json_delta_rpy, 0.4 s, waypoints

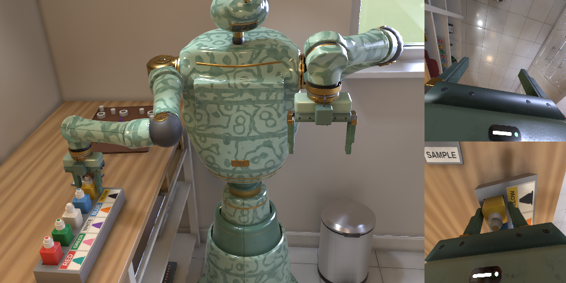R 306 -459 952, 1 0 -100, 1 100 0, 53. L 534 207 1240, 0 0 -100, 0 100 0, 110. Base. Camera 1401 111 1746, -86 -14 -49, -12 99 -6

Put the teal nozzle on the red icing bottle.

{"right": {"position": {"x": 0.0, "y": -0.7, "z": 24.3}}, "left": {"position": {"x": -0.3, "y": -0.2, "z": 0.1}}}
